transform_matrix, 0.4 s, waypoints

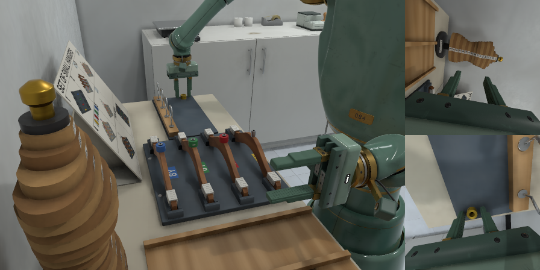R 231 -648 25, 0 0 -100, 94 -33 0, 36. L 540 78 189, 93 -36 0, 0 0 100, 52. Base. Camera 869 322 487, -53 -70 -49, -80 60 0
right matrix: 0.335 0.942 -0.004 0.231 0.942 -0.335 -0.004 -0.648 -0.005 -0.003 -1.000 0.025; gripper: 0.036
left matrix: 0.362 0.000 0.932 0.540 0.932 0.005 -0.362 0.078 -0.005 1.000 0.001 0.189; gripper: 0.052
base: 0.000 0.000 0.000

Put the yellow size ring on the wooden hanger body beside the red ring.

right matrix: 0.335 0.942 -0.003 0.230 0.942 -0.336 -0.005 -0.648 -0.005 -0.001 -1.000 0.025; gripper: 0.014
left matrix: 0.362 0.000 0.932 0.540 0.932 0.005 -0.362 0.078 -0.005 1.000 0.002 0.189
